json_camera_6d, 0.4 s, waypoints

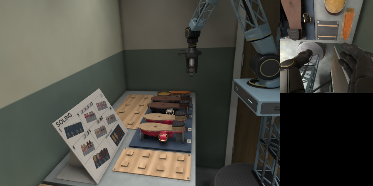R 378 -155 1525, 6 94 33, 25 -33 91, 91, tips 0 -58 176, 30 55 178, 0 56 178, -30 56 178. Camera 604, -6 -94 -33
{"arm": {"position": [0.378, -0.155, 1.525], "rotation": [-0.967, -0.026, 0.253, 0.247, -0.333, 0.910], "gripper": 0.091, "thumb": [0.000, -0.058, 0.176], "index": [0.030, 0.055, 0.178], "middle": [0.000, 0.056, 0.178], "ring": [-0.030, 0.056, 0.178]}}

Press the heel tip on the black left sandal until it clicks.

{"done": true}
